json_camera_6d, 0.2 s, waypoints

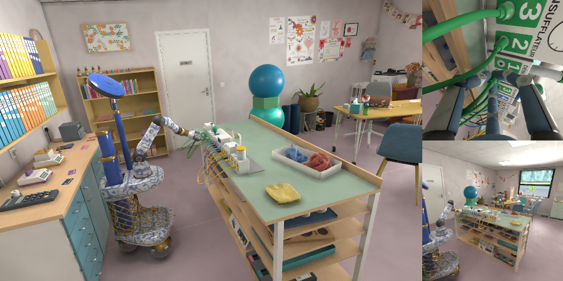R -77 -21 2170, 95 29 13, 30 -68 -67, 10, tips 0 -11 146, 11 7 146, -12 7 146. Base. Camera 1660, -8 -93 -36
{"arm": {"position": [-0.077, -0.021, 2.170], "rotation": [0.106, -0.675, 0.730, 0.296, -0.679, -0.671], "gripper": 0.010, "thumb": [0.000, -0.011, 0.146], "index": [0.011, 0.007, 0.146], "middle": [-0.012, 0.007, 0.146]}, "base": [0.000, 0.000, 0.000]}

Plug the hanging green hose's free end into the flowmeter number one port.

{"arm": {"position": [-0.077, -0.021, 2.170], "rotation": [0.106, -0.675, 0.730, 0.296, -0.680, -0.671], "gripper": 0.014, "thumb": [0.000, 0.009, 0.133], "index": [-0.016, -0.008, 0.126], "middle": [0.015, -0.009, 0.125]}, "base": [0.000, 0.000, 0.000]}
